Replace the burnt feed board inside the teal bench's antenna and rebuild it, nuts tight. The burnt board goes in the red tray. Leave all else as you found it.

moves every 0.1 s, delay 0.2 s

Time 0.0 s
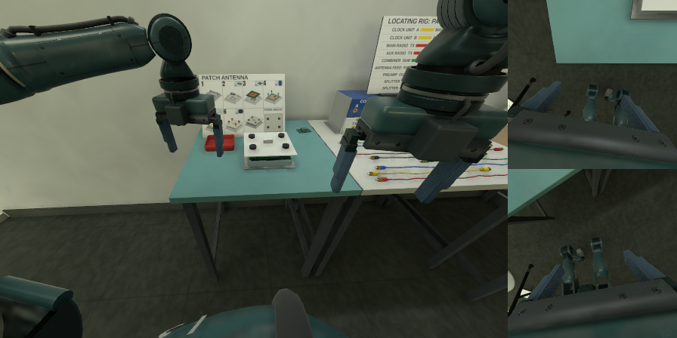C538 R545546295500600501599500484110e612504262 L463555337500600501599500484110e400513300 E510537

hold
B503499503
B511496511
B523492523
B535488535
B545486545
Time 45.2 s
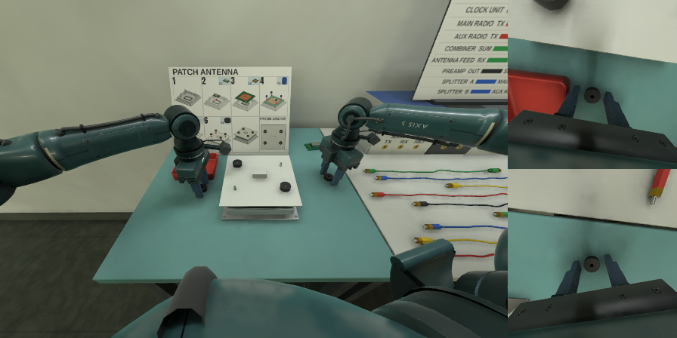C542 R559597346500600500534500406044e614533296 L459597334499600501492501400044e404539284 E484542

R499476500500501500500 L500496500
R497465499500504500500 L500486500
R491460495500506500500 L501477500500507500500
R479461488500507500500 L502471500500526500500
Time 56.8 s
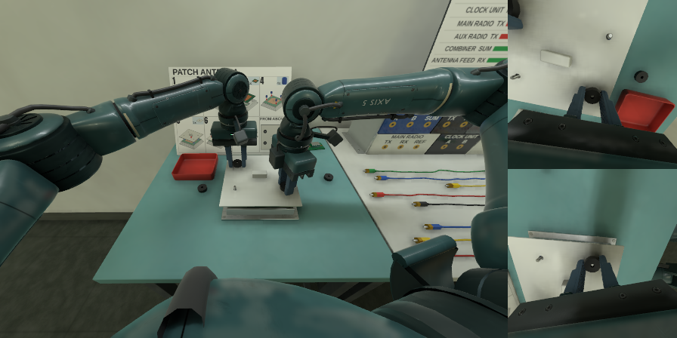C542 R519582322500600500541500409026e593521313 L485582345499600500401499487027e432534294 E484542

R500500500500439501500e501504500 L500500500500439500500e500497500
R500500500500439500500 L500500500500439500500
R500500499500438500500 L500500500500439500500
R500500499500438500500e500504501 L500500500500439500500e499497499
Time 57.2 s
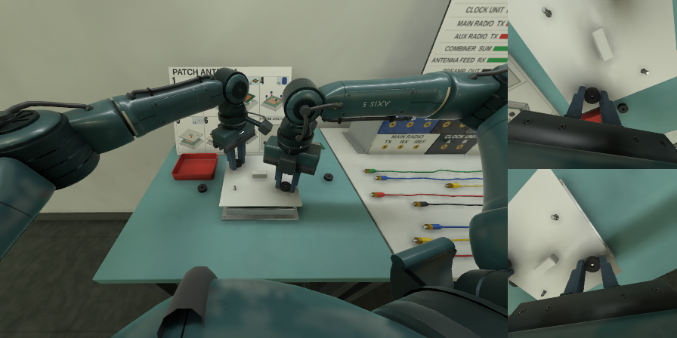C542 R519582322500600501596501473026e594523313 L485582345499600500447500415027e431533293 E484542

R500500499500439500500 L500500500500439500500
R500500500500439500500 L500500500500439500500
R500500500499439500500e500504501 L500500500500439500500e500497500
R500500500500443500500 L500500500500442500500
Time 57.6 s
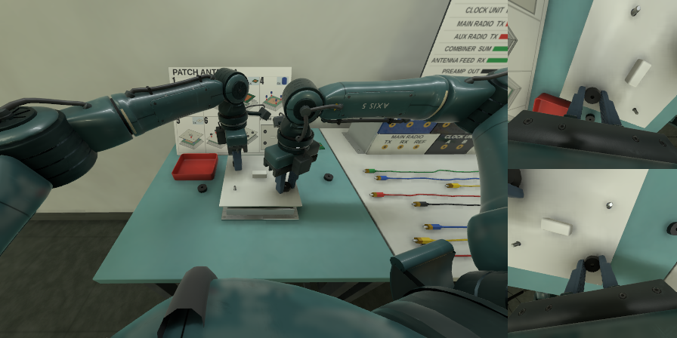C542 R519582322500600501582500557025e594525313 L485582345499600501531501405027e431532293 E484542

R500500500500463500500 L500500500500463500500
L500500500500486500500
hold
R500500500500500500500
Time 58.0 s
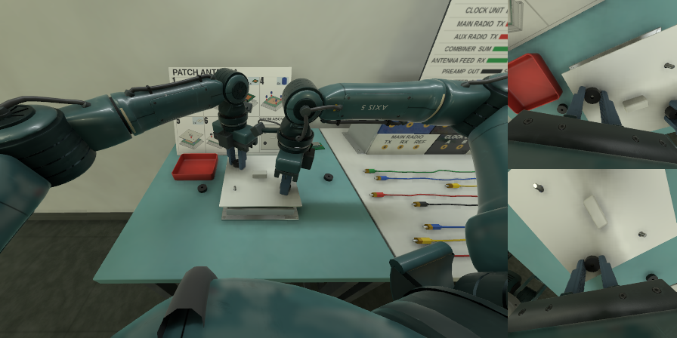C542 R519582322500600501530500595025e594527314 L485582345499600501583501444027e431531293 E484542

L500500500500500500500
R500500500500501500513 L500500500500501500511
R500500500500505500500 L500500500500505500500
R500500500500512500500 L500500500500512500500
R500500500500531500500 L500500500500531500500
R500500500500550500500e499494499 L500500500500549500500e501500500
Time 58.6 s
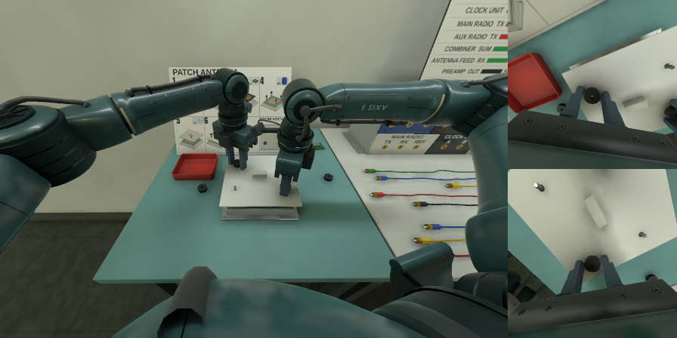C542 R519582322500600500532500595038e594527314 L485582345499600501581501442038e431531293 E484542

R500500500500559500500 L500500500500559500500
R500500500500561500500 L500500500500561500500
R500500500500561500500e499495499 L500501500500561500500e500502500
R500500500500561500500 L500500500500561500500
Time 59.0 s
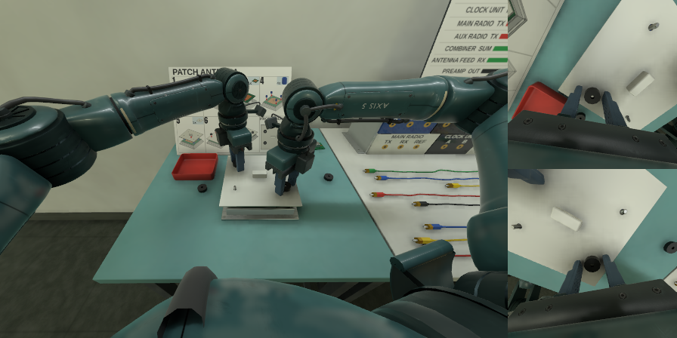C542 R519582322500600501581500559038e594525313 L485582345499600501533501406038e431531293 E484542

R500500500500561500500 L500499500500561500500
R500500500500561500500e499494499 L500500500500561500500e500501500
R500500500500561500500 L500501500500561500500
R500500500500561500500 L499500500501561500500
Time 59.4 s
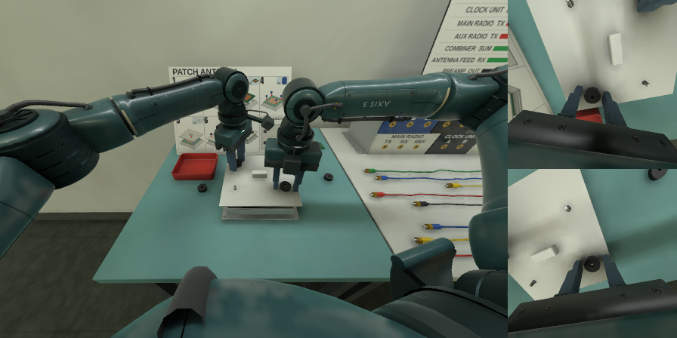C542 R519582322500600501597500475038e594524313 L485581345499600500448500414038e432533294 E484542

R500500500500561500500e499494499 L500500500500561500500e500501499
R500500500500557500500 L500500500500557500500
R500500500500537500500 L500500500500537500500
R500500500 L500500500
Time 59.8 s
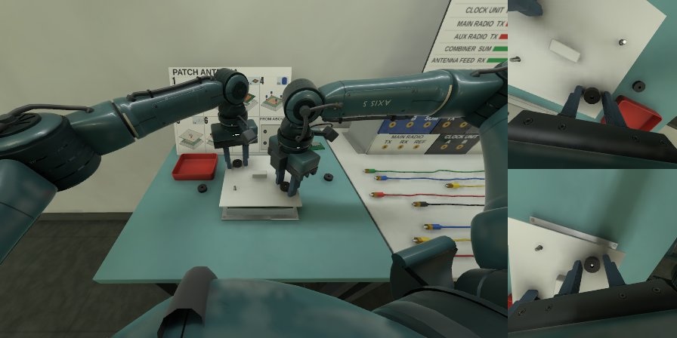C542 R519582322500600500542500409038e593522312 L485582345499600500401499485038e431533293 E484542

L500500500500502500500
hold
R500500500500499500482 L500500500500499500483
R500500500500495500500 L500500500500495500500
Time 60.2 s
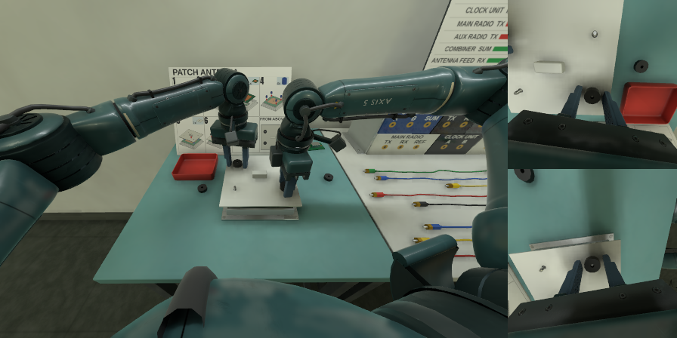C542 R519582322500600500511500401038e593521312 L485582345499600500402499518038e432534294 E484542

R500500500500488500500 L500500500500488500500
R500500500500469500500 L500500500500469500500e499497499
R500500500500450500500e499503501 L500500500500450500500
R500500500500441500500 L500500500500441500495
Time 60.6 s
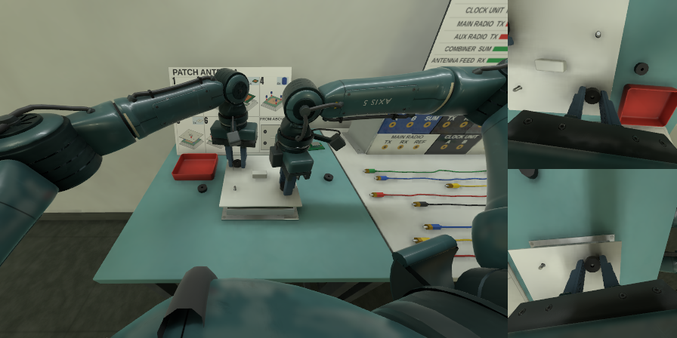C542 R519582322500600500519500402027e593521312 L485582345499600500401499510026e432534294 E484542

R500500499500439500500 L500500500500439500500
R500500499500439500500e501505501 L500500500500439500500
R500500499500439500500 L500500500500439500500e499496499
R500500499500439500500 L500500500500439500500
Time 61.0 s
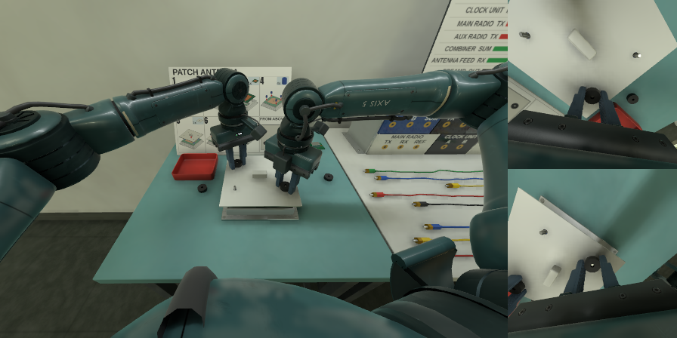C542 R519582322500600501582500443027e593523313 L485582345499600500422500437025e431533293 E484542

R500500499500439500500e502502500 L500500500500439500500
R500500499499439500500 L500500500500439500500
R501500499499438500500 L500500500500439500500
R501500499499438500500 L500500500500438500500e501496500
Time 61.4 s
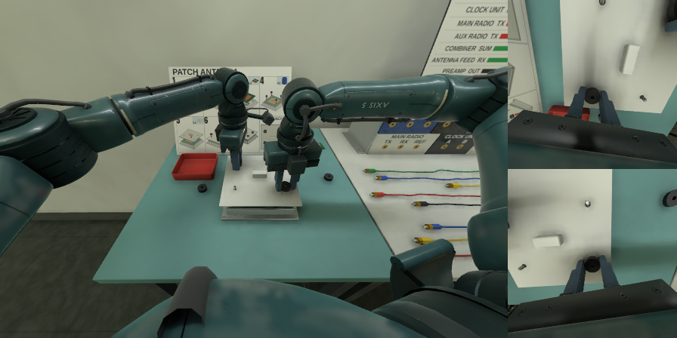C542 R519582322500600501596500527027e593525313 L485582345499600501499501400025e431532293 E484542

R501500499499443500500 L500500500500442500500
R501500499499464500500 L500500500500463500500
R501500499499486500500 L500500500500486500500
hold
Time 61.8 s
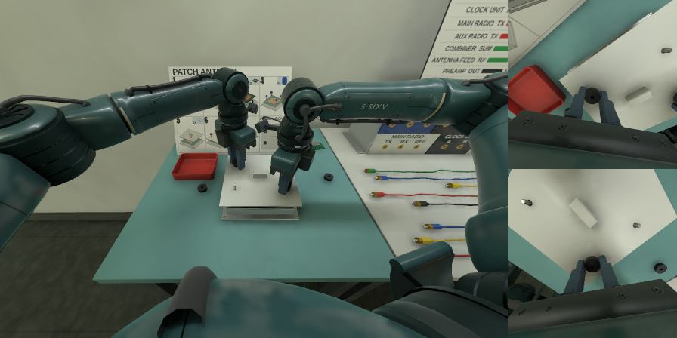C542 R519581322500600501542499591027e594527314 L485582345499600501575501434025e431531293 E484542

hold
R501500499499505500511e500496499 L500500500500505500513
R501500499499513500500 L500500500500513500500
R501500500500532500500 L500500500500532500500
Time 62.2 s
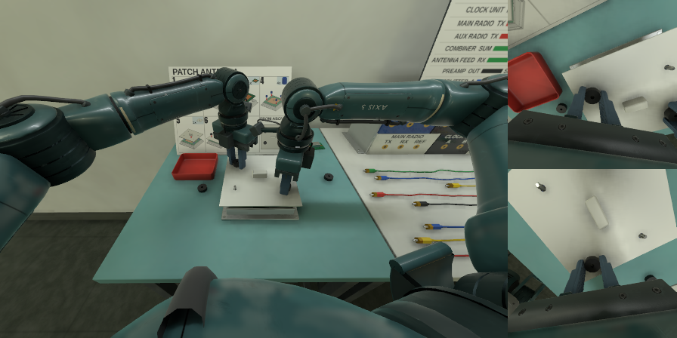C542 R519581322500600501530499596027e594527314 L485582345499600501583501444025e431531293 E484542

R500500500500550500500 L500500500500550500500e500500500
R500500500500560500500 L500500500500559500500
R500500500500561500500e499494499 L500499500500560500500
R500500500500561500500 L500500500500561500500
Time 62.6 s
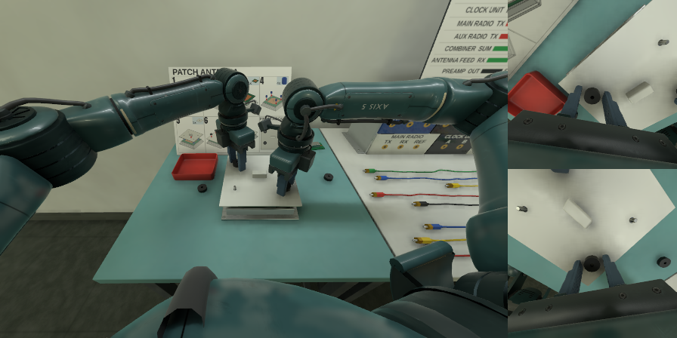C542 R519581322500600501566500575038e594526313 L485582345499600501552501415038e431531293 E484542

R500500500500561500500 L500500500500561500500
R500500500500561500500e499494499 L500500500500561500500e500501499
R500500500500561500500 L500500500500561500500
R499500500500561500500 L500500500500561500500
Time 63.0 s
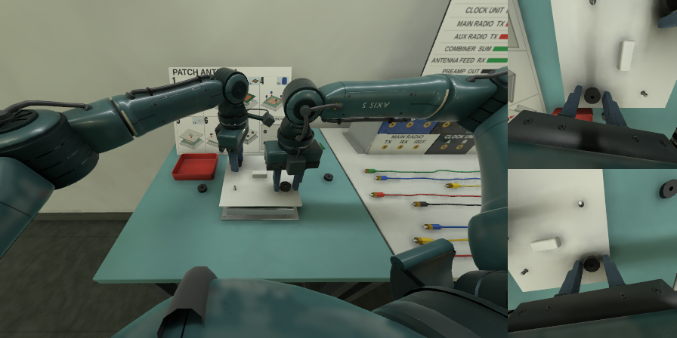C542 R519582322500600500600500496038e594525313 L485582345499600500468500405038e431533293 E484542

R500500500500561500500e499494499 L500501500500561500500e500501499
R500500500500561500500 L500500500501561500500
R500499500501557500500 L500499500501557500500
R500500500500537500500 L500500500500537500500
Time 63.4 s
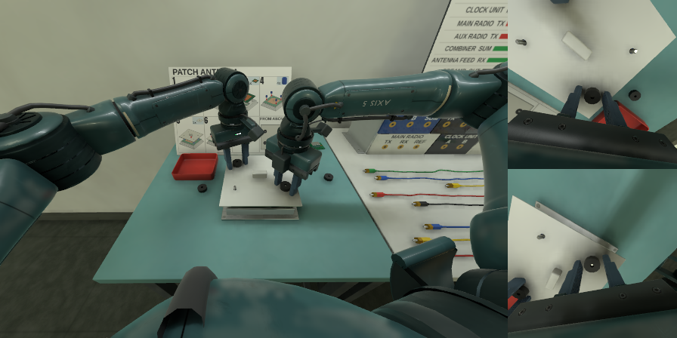C542 R519582322500600500561500421038e593522313 L485582345499600500407499464038e432533293 E484542

hold
R500500500500502500500 L500500500500502500500
hold
R500500500500499500483 L500500500500499500482
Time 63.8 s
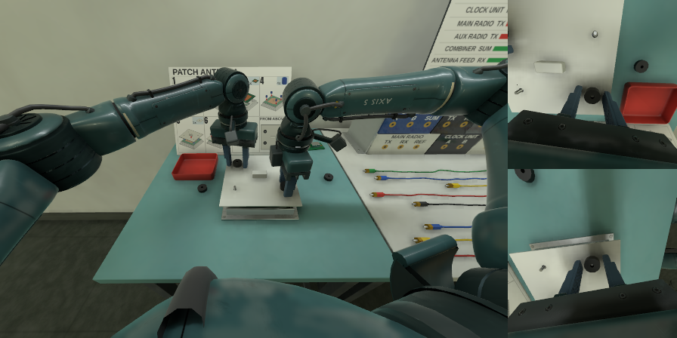C542 R519582322500600500511500401038e593521312 L485582345499600500402499518038e432534294 E484542

R500500500500495500500 L500500500500495500500
R500500500500487500500 L500500500500487500500
R500500500500469500500e499499500 L500500500500469500500e500496500
R500500500500451500500 L500500500500451500500
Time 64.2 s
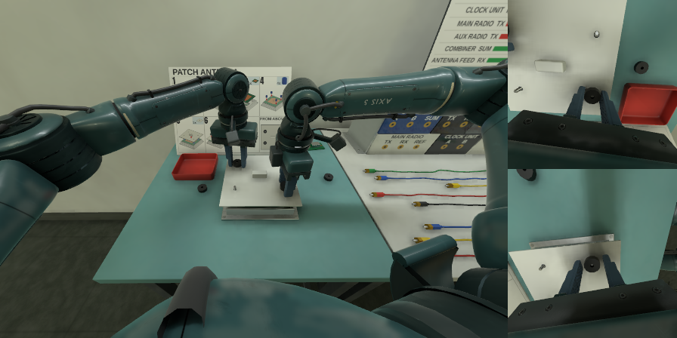C542 R519581322500600500515501401038e593521312 L485582345499600501401499513027e432534294 E484542

R500500500500441500500 L500500500500441500500
R500500499500439500500 L500500500500439500500e500499500
R500500499500439500500 L500500500500439500500
R500500499499439500493e500503501 L500500500500439500500e500496499
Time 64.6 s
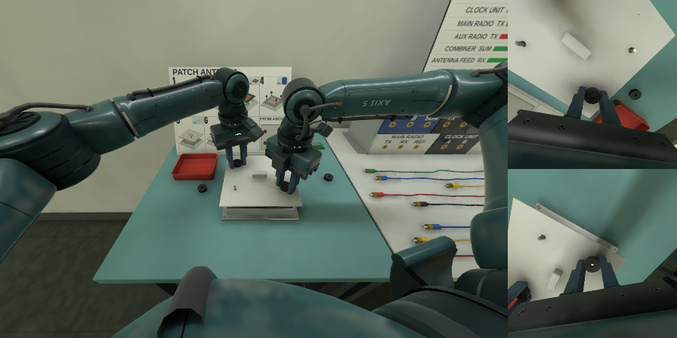C542 R519582322500600501576501435027e593522313 L485582345499600501416499446027e431533294 E484542

R500500499499439500504 L500500500500439500500
R500500499500439500500 L500500500500439500500
R500500499500438500500e500504501 L500500500500439500500e500498500
R500500499499438500500 L500500500500438500500
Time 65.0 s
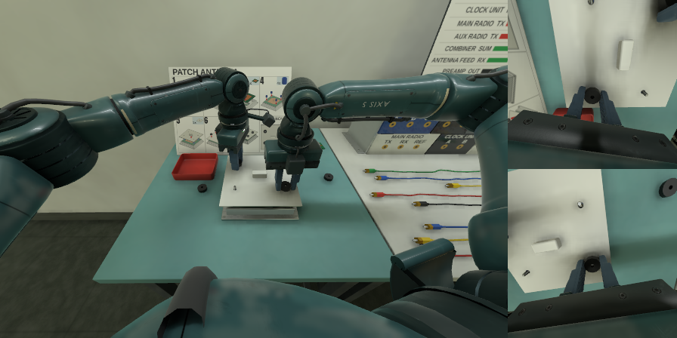C542 R519581322500600501599500516027e594524313 L485582345499600501488501401027e431532293 E484542

R500500499499439500500 L500500500500438500500
R500500499500443500500e500503500 L500500500500443500500e500497500
R500500499500463500500 L500500500500464500500
L500500500500486500500
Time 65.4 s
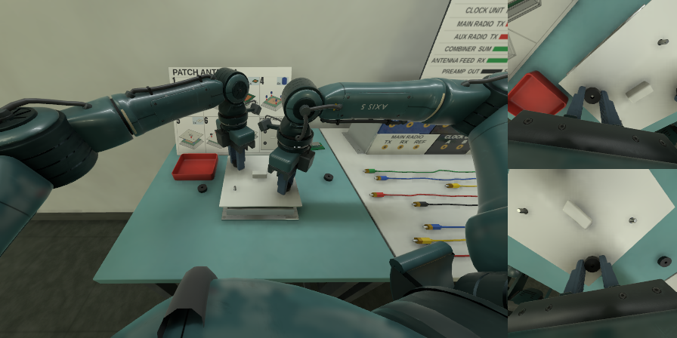C542 R519582322500600501550500586027e594527314 L485582345499600501569501427027e431532293 E484542

hold
hold
R500500499500505500511 L500500500500505500511
R500500499500513500500 L500500500500513500500
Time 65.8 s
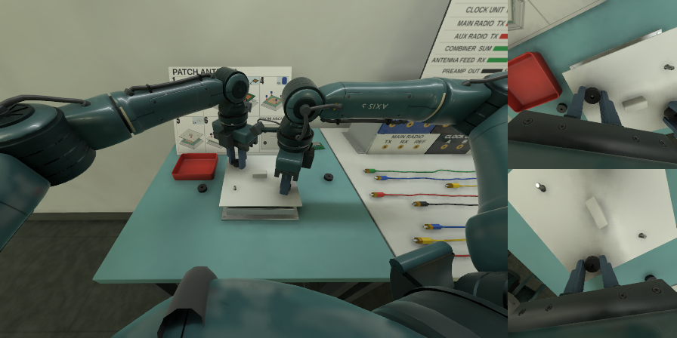C542 R519581322500600501530499595027e594527314 L485582345499600501583501444027e431531293 E484542

R500500500500532500500 L500500500500531500500
R500500501500550500500 L500500500500549500500e500501500
R500500501500559500500e499494499 L500500500500559500500
R500500500500561500500 L500500500500561500500
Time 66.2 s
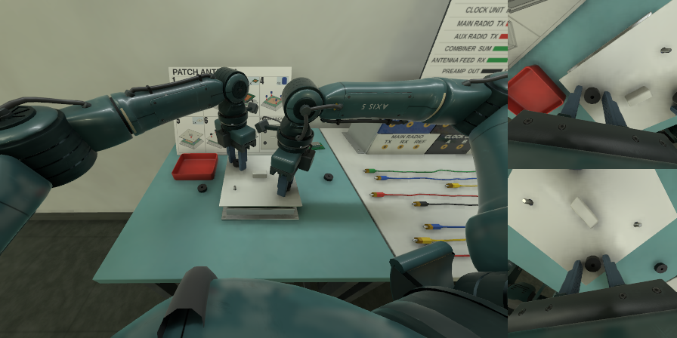C542 R519581322500600501558500581038e594527314 L485582345499600501562501421038e431531293 E484542

R500500500500561500500 L500500500500561500500
R501500500500561500500e500494499 L500500500500561500500e501501499
R501500500500561500500 L500500500500561500500
R500500500500561500500 L500500500500561500500
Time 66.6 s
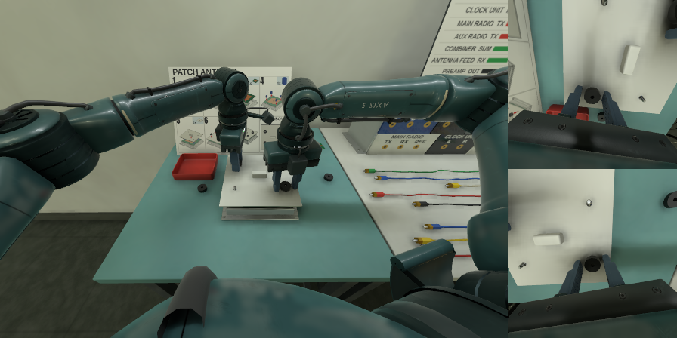C542 R519582322500600501600500508038e593525313 L485582345499600500479500402038e432532293 E484542

R500500500500561500500e499494499 L500501500500561500500e500501499
R500500500500561500500 L500500500500561500500
R500500500500561500500 L500499500500561500500
R500500500500557500500e499495499 L500500500500557500500
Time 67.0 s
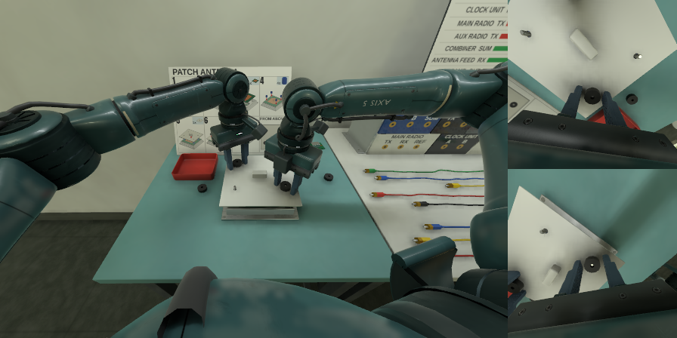C542 R519581322500600501569500428038e593522313 L485582345499600500411499454038e432533293 E484542

R500500500500537500500 L500501500500537499500
L500500500500515499500
R500500500500502500500
hold
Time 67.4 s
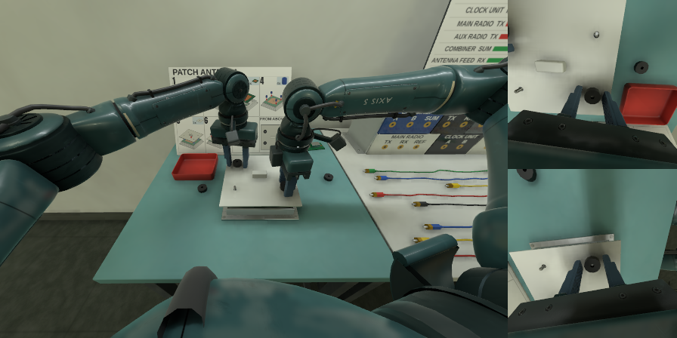C542 R519581322500600500511500401038e593520312 L485582345499600500402499518038e432534294 E484542

R500500500500499500483 L500500500500499500483
R500500500500495500500 L500500500500495500500
R500500500500488500500 L500500500500487500500
R500500500500469500500 L500500500500468500500e500496500
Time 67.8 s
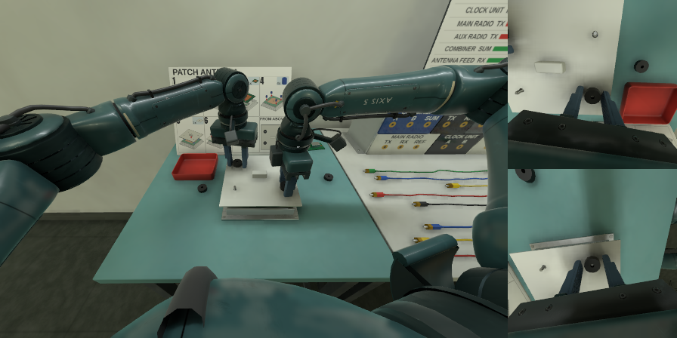C542 R519581322500600500512500401033e593521312 L485582345499600500402499518029e432534294 E484542

R500500499500450500500 L500500500500450500500
R500500499500441500500e500504501 L500500500500441500494
R500500499500439500495 L500500500500439501500
R500500499500439500500 L500500500500439500500e500497500
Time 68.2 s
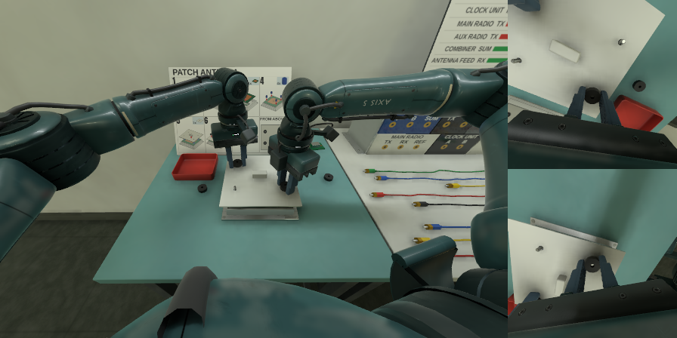C542 R519582322500600501559500420025e593522313 L485582345499600500406500466026e431533293 E484542

R500500499500438500500 L500500500500439500500
R500500499500438500500e499504501 L500500500500439500500
R500500499499439500500 L500500500500439500500
R500500499499439500500 L500500500500439500500e501495500
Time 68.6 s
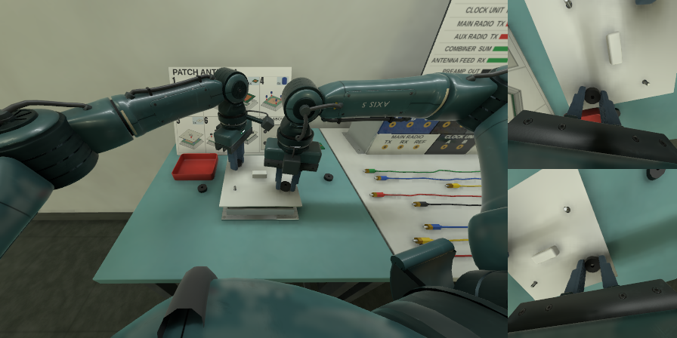C542 R519581322500600501600500495025e593524313 L485582345499600501467500406026e431532293 E484542

R500500499499439500500 L500500500500439500500
R500500499499439500500e499502501 L500500500500439500500
R500500499499443500500 L500500500500443500500
R500500499499463500500 L500500500500463500500
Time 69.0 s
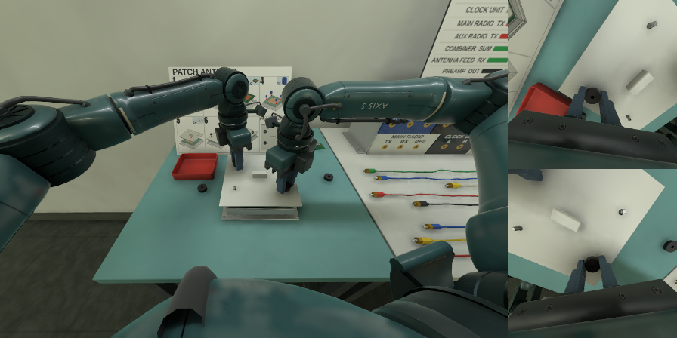C542 R519581322500600501568500574025e593526314 L485582345499600501551501414026e431531293 E484542

R501500499500485500500 L500500500500485500500
hold
hold
R500500500500500500500
